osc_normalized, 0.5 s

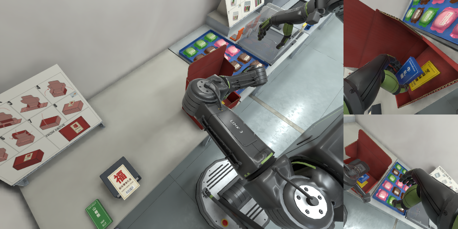R 417 -230 1133, 0 0 -100, 98 17 0, 60, tips 15 9 124, 21 84 125, 4 85 125, -12 85 122, -28 87 109. L 447 -37 903, 0 34 -94, -100 1 0, 51, tips 16 -13 124, 20 -79 125, 5 -79 125, -12 -73 122, -27 -88 109. Base. Camera 181 429 1597, 39 -29 -87, -60 -80 0

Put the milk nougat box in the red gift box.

[0.000, 0.000, 0.000, 0.000, 0.000, 0.000, -0.26, 0.000, 0.000, 0.000, 0.000, 0.000, 0.000, 0.000, 0.000, 0.000, 0.000, 0.000, 0.000, 0.000, 0.000, 0.000, 0.001, -0.011, -0.413, 0.000, 0.000, 0.000, 0.25, 0.000, 0.000, 0.000, 0.000, 0.000, 0.000, 0.000, 0.000, 0.000, 0.000, 0.000, 0.000, 0.000, 0.000, 0.000, 0.000, 0.000, 0.000]
